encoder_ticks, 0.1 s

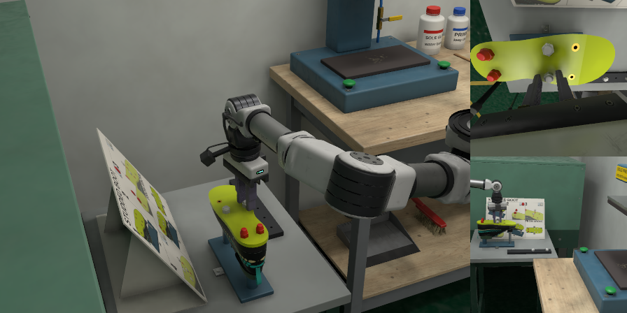R joints -74 109 89 110 72 84 -99, 681 138 962, 0 0 -100, 90 -44 0, 26. Torso joints 613. Base. Camera 125 1052 1717, 46 -72 -51, -85 -52 -3
1205,3287,3064,3300,2868,3004,922,26,613,0,0,2048

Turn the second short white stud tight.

1208,3299,3072,3301,2861,2993,570,26,612,0,0,2048
